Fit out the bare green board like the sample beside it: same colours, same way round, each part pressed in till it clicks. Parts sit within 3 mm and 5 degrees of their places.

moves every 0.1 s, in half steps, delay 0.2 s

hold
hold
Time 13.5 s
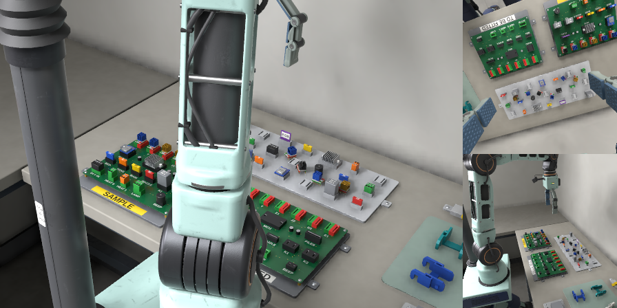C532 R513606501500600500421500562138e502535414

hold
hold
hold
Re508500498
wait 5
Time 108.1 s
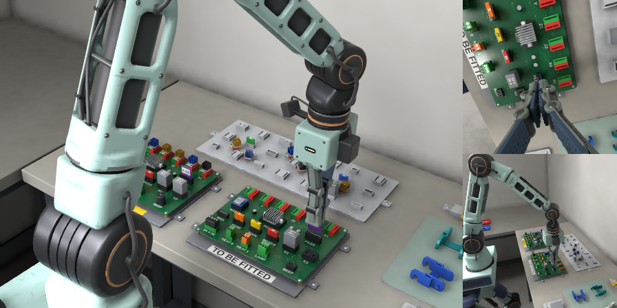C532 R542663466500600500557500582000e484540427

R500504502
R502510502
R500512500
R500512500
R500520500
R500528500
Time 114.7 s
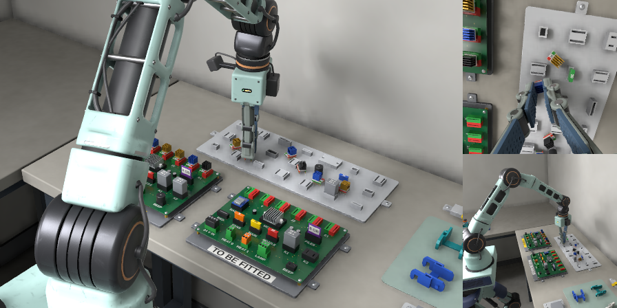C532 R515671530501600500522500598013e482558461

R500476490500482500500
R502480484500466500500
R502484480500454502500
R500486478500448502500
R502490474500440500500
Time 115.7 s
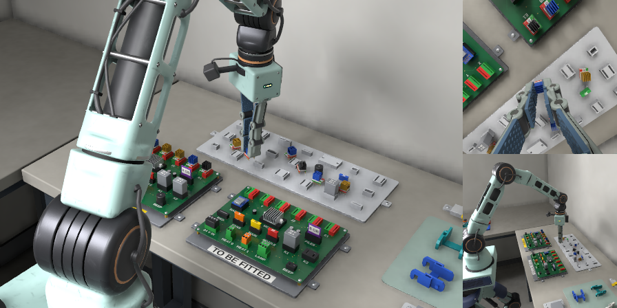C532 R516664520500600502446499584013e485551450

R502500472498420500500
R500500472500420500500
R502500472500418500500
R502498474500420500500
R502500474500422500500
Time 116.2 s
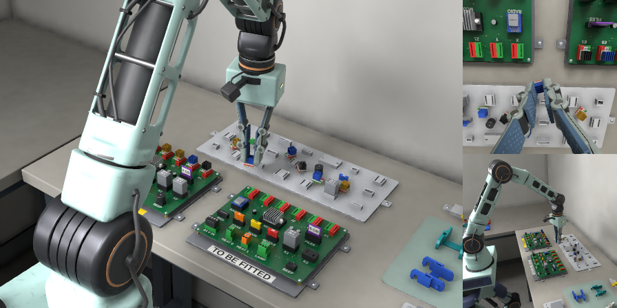C532 R516664513500600501403500524013e489548443

R500500472500424500500
R502500472500426500500
R502500474500430500500
R502502474500438500500
R502502472500444500500
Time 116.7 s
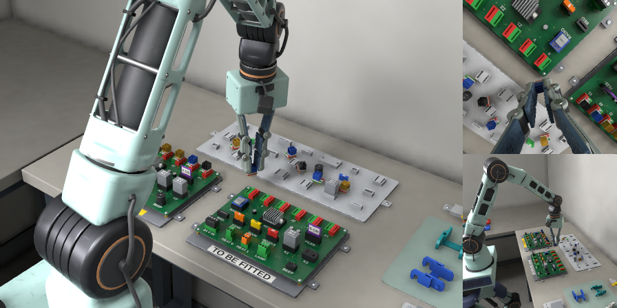C532 R516664505500600501411500454013e492546436

R502504472498450500500
R502504476498458500500
R500504486500476500500
R500504494
R500504498
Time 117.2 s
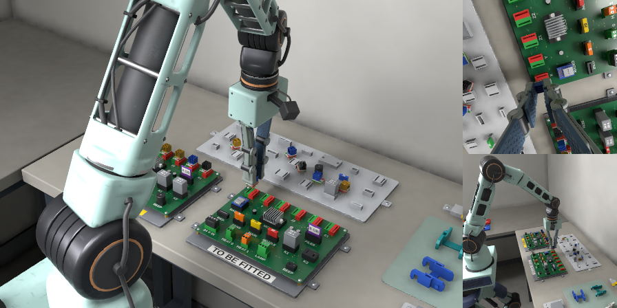C532 R516664499500600500440500420013e493544431

hold
hold
hold
R500504500
R500508500
R500512500
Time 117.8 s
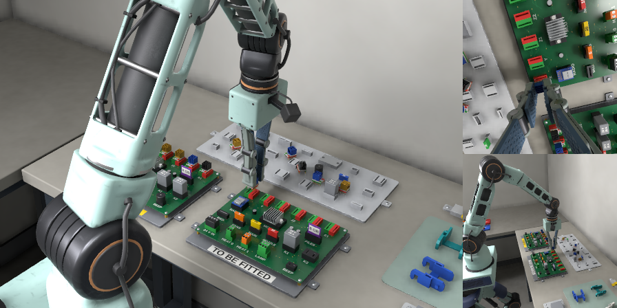C532 R516665498500600501442500418013e493544431

R500512500
R500514500
R500518500
R500520500
R500526500
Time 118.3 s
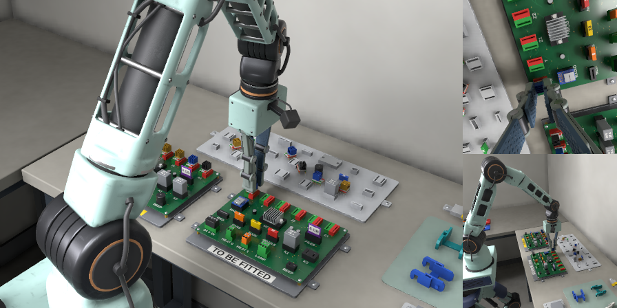C532 R516668498500600501442500418013e494545432

R500514500
R500498500
R500496500
hold
hold
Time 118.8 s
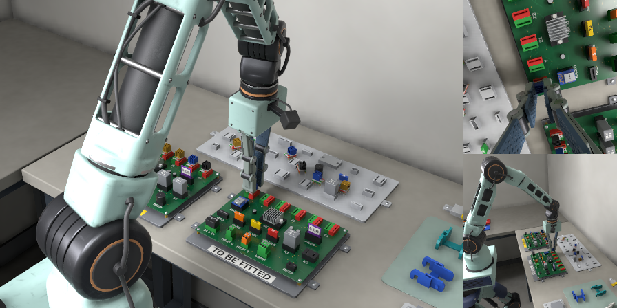C532 R516668498500600501442500418013e494545432

R500500500
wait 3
R500500500500500500510
R500500500500500500509
hold
hold
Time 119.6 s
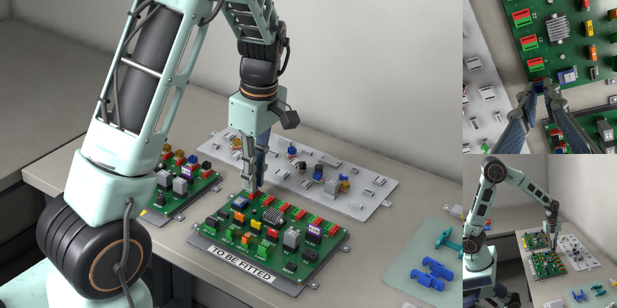C532 R516668498500600501442501418015e494545432

R502492502
R504474508
R512466522500502500500
R527474548500510500500
R541488569500518500500
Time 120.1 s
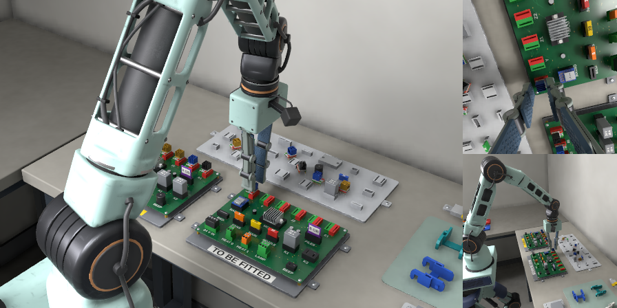C532 R517666499500600501442501418022e493544431

R549496583500522500500
R549502585500526500500
R549504585500528498500
R543506579500528498500
R535508564502528498500
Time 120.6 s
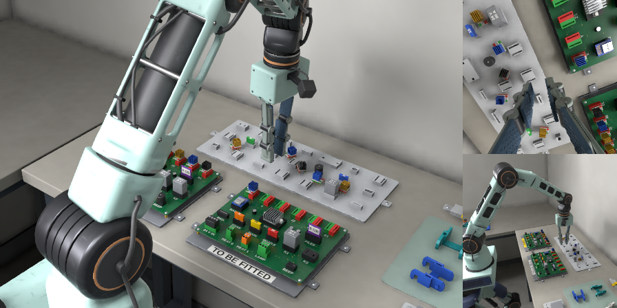C532 R528662517499600500429500429022e501553443

R527510548502526498500
R518512532502522498500
R510514520502516500500
R506512508
R502506502
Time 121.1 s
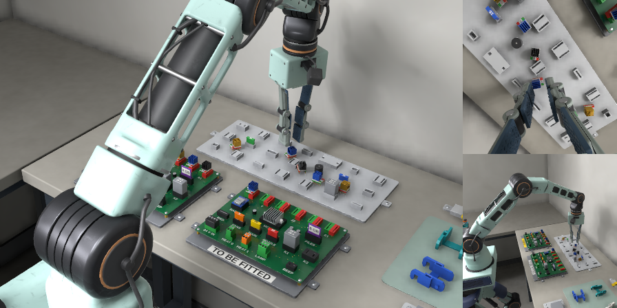C532 R536664533500600500414500449022e505565456

R500502500
hold
hold
R500514500500502500500
R500528500
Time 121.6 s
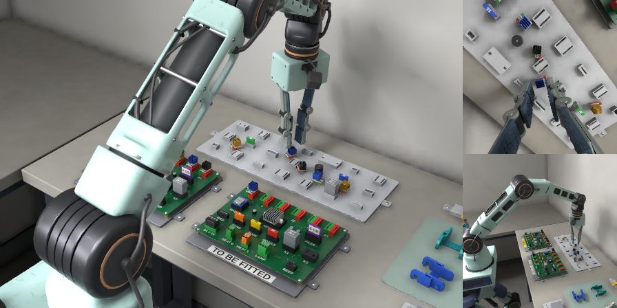C532 R537666534500600501412500452022e506566457

R500528500
R500516500
hold
R500502500
hold
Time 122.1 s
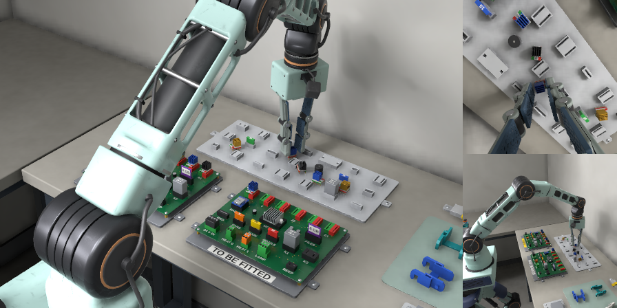C532 R537671534500600501412500453022e506568458

hold
R500502500500500500485
hold
R500500500
hold
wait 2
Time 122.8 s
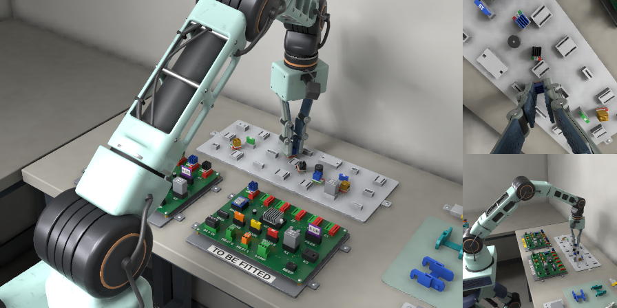C532 R537671534500600501412500453013e506568459

hold
hold
R500494500
R498482498
R494472484500496500500
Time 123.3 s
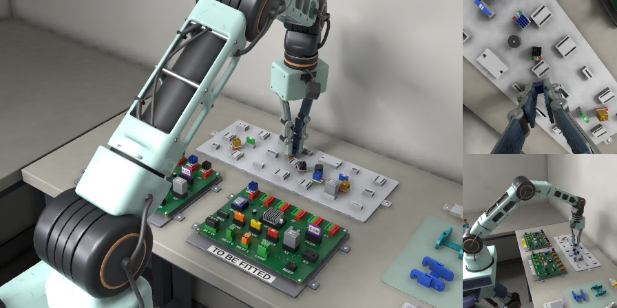C532 R537671534500600501412500453013e506568459

R488470464500490500500
R483474446500486500500
R479482430500482500500
R475490424498478500500
R473494422498476502500
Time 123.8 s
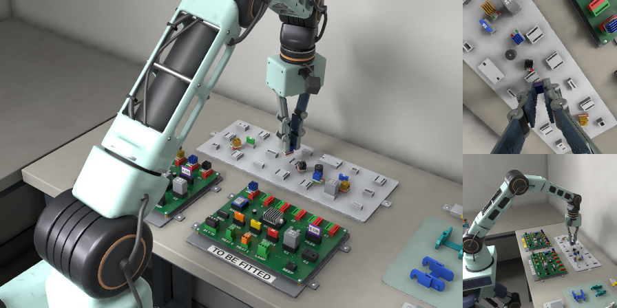C532 R534665525501600501416501445013e504560452

R473498422498476502500
R475498422500476500500
R477500426498476500500
R479500436498478500500
R483504450498480500500
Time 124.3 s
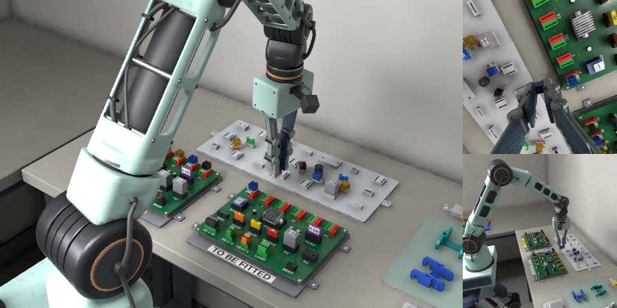C532 R528664506501600502429502430013e498548436

R488504464498482502500
R494506480498488502500
R496506490
R498504496
hold
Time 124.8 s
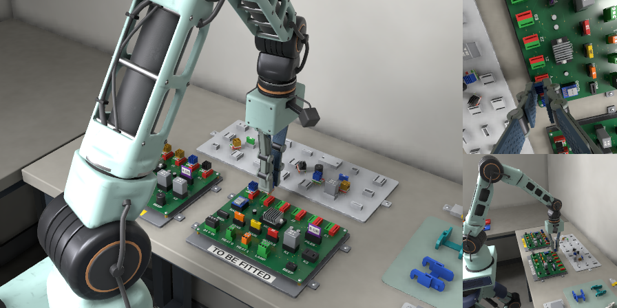C532 R523665493500600500442500418013e494544428

hold
R502506500502500500500
R502510498
R502512498
R500512500
R500514500
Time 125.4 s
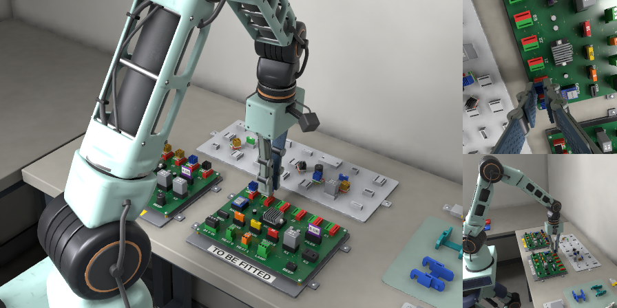C532 R524666493500600501442501418013e494544428

R500518500
R500522500
R500526500
R502512500
R502498498
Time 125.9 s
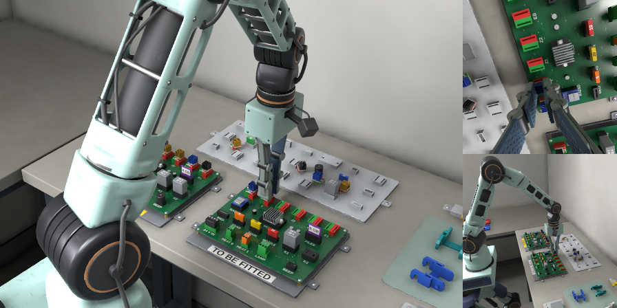C532 R523668493500600501442501418013e496544430

R500494498
hold
hold
R500500500
hold
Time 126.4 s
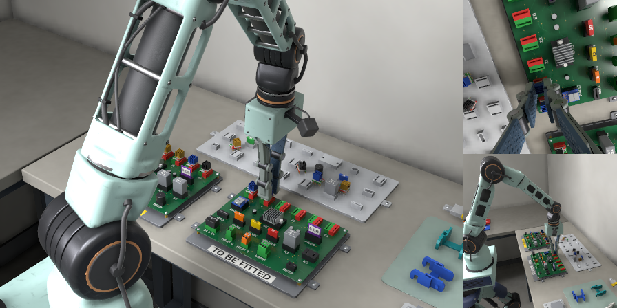C532 R523668493500600501442501418013e495544429

hold
hold
R500500498500500500510
R500500498500500500508
hold
hold
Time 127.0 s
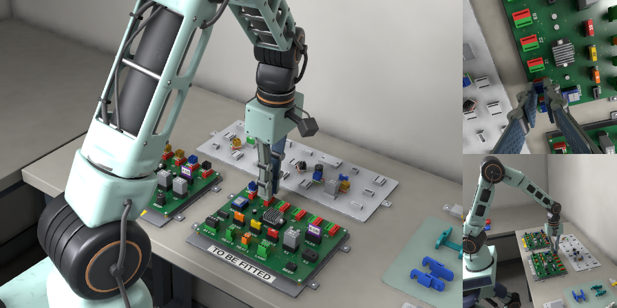C532 R523668493500600501442501418013e495544429

R500492504
R498474510
R494464522500508500500
R489472538500526500500
R483488550500544502500
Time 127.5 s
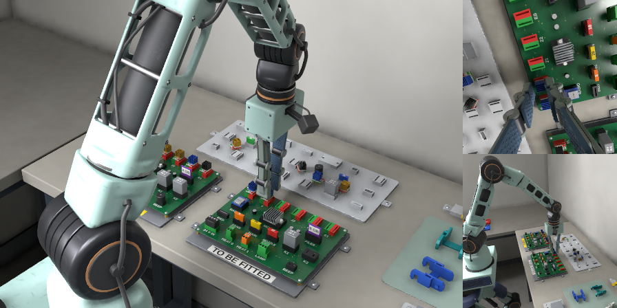C532 R523666494500600501442501418021e494544429

R481496558500558502500
R483498558500566500500
R483500558500574500500
R481502556500580500500
R481500556500582500500
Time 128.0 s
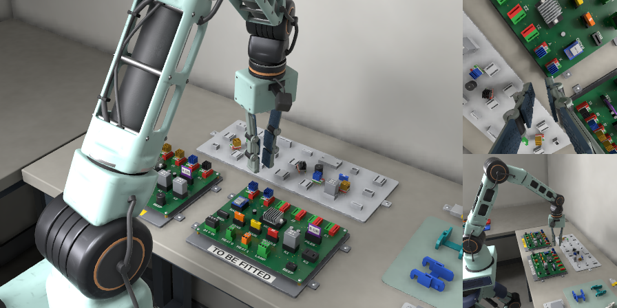C532 R519662507500600501414501450021e493546436

R481500556500586500500
R483500558502588500500
R483502558502586500500
R483502556500584500500
R481504556500580500500
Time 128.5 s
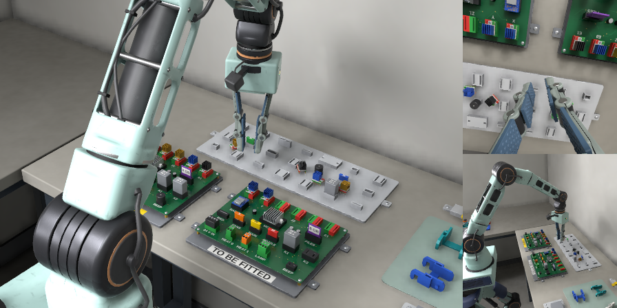C532 R514662523500600501403500526021e489551448

R481508556500574500500
R483512550500566500500
R490516534502556500500
R494514520502542500500
R498510508502520500500
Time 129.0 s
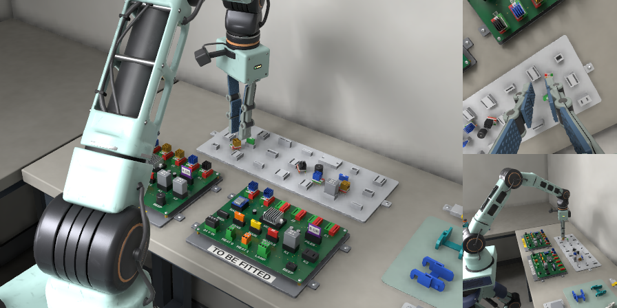C532 R510664538500600500444500583021e484559461

R500506502
R500502500500500500500
hold
hold
R500516500
